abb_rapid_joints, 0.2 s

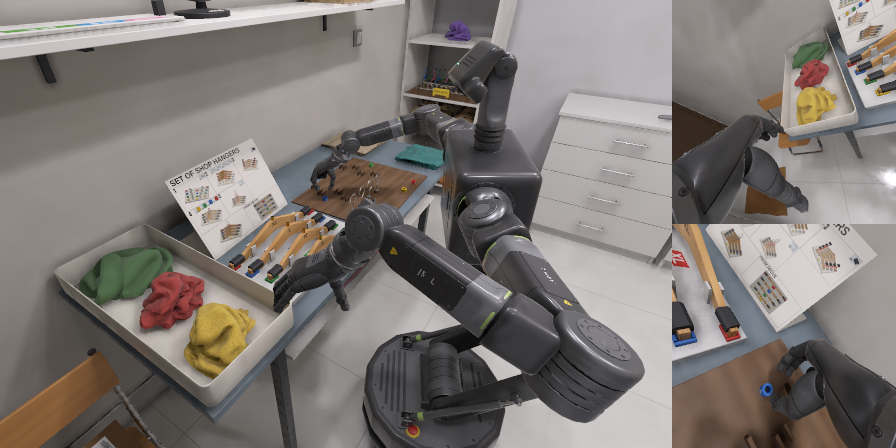R joints 69 77 -82 91 75 -37 14, 504 -458 71, 0 0 -100, 99 11 0, 34, tips 15 22 124, 24 71 126, 6 72 126, -10 40 66, -22 39 60. L joints 66 101 -42 131 86 -71 36, 355 381 294, 0 0 -100, -100 0 0, 96, tips 15 12 123, 21 -106 124, 4 -106 125, -13 -107 122, -28 -104 102. Torso joints 251. Base. Camera 233 851 806, 14 -81 -57, -99 -17 0
T_ROB_R: MoveAbsJ [69.1,77.3,-81.6,91.4,75.5,-37.3,13.6], vmax, fine, tool0;
T_ROB_R: g_MoveTo 34.2;
T_ROB_R: Set_thumb [15.0,22.2,124.2];
T_ROB_R: Set_index [23.8,71.2,125.6];
T_ROB_R: Set_middle [6.1,71.5,125.6];
T_ROB_R: Set_ring [-9.7,40.0,66.1];
T_ROB_R: Set_little [-21.7,39.2,59.6];
T_ROB_L: MoveAbsJ [65.7,100.9,-41.9,131.3,86.4,-70.7,36.0], vmax, fine, tool0;
T_ROB_L: g_MoveTo 96.0;
T_ROB_L: Set_thumb [15.1,12.0,123.1];
T_ROB_L: Set_index [21.1,-105.7,124.2];
T_ROB_L: Set_middle [4.0,-106.2,125.3];
T_ROB_L: Set_ring [-12.5,-106.9,121.5];
T_ROB_L: Set_little [-28.1,-104.4,102.2];
Set_torso [251.4];
Set_base [0.0,0.0,0.0];

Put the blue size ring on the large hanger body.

T_ROB_R: MoveAbsJ [68.6,77.0,-81.9,91.2,75.2,-36.6,13.8], vmax, fine, tool0;
T_ROB_R: Set_thumb [15.0,21.7,124.2];
T_ROB_R: Set_index [23.8,71.2,125.7];
T_ROB_R: Set_little [-21.3,40.0,59.3];
Set_base [-0.1,0.0,0.0];
